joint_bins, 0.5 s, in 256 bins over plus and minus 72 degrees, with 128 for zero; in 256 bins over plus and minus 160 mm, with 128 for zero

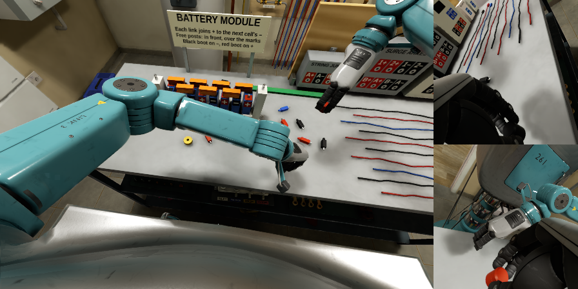R joints 90 35 -79 62 118 -109 -108, 482 -242 202, -1 0 -100, -78 62 1, 13, tips 15 32 124, 24 61 125, 5 60 125. L joints 75 -1 -99 96 42 -58 49, 349 -168 57, 0 0 -100, -50 87 0, 13, tips 15 -33 124, 24 -61 125, 6 -61 125. Torso joints 358. Base. Camera 118 9 538, 51 7 -86, 14 -99 0

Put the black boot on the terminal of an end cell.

128 126 128 126 128 128 128 0 128 128 128 128 128 128 128 128 128 128 129 128 128 128 129 128 0 128 128 128 128 128 128 128 128 128 128 142 144 128
